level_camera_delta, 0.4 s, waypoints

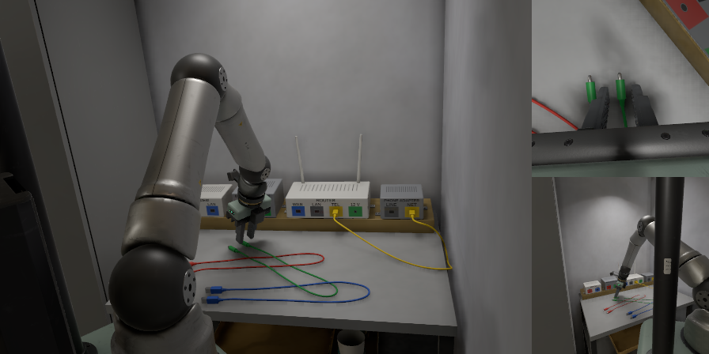R -114 590 1201, -22 94 26, 76 0 65, 27. Base. Camera 621, -3 34 94, 100 10 0

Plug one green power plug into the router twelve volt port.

R499516502501500500500 B500501500
